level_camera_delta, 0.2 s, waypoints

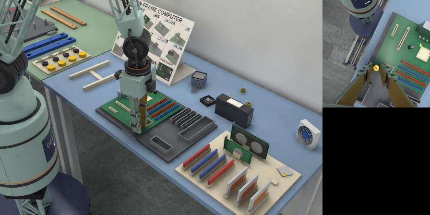R -75 913 1084, 0 100 0, 45 0 89, 30. Base. Camera 1744, 0 61 79, 100 -1 0

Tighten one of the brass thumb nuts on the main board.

R500500500500500500506 B500500500
